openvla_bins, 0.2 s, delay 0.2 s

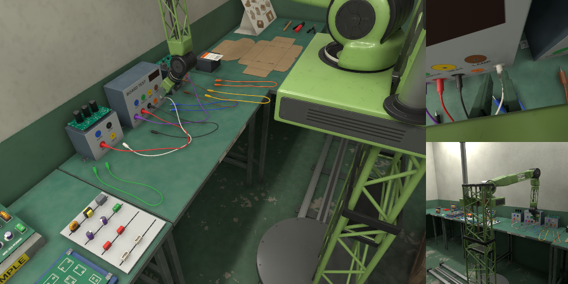R -240 -229 1391, -48 45 75, 47 -59 65, 19. Base. Camera 790, -5 -75 -65

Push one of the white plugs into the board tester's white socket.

115 145 110 128 128 128 46 128 128 128
